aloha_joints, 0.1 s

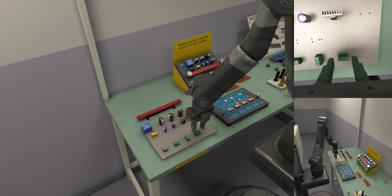R joints -50 36 110 0 34 51, 350 244 39, 0 0 -100, -1 -100 0, 37. Torso joints 506. Base. Camera -99 684 693, 72 -33 -61, -48 -88 -8
[-0.872, 0.633, 1.920, -0.001, 0.589, 0.882, 0.33, 0.506, 0.000, 0.000, 0.000]

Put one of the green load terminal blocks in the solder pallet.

[-0.871, 0.669, 1.928, -0.001, 0.545, 0.881, 0.33, 0.506, 0.000, 0.000, 0.000]
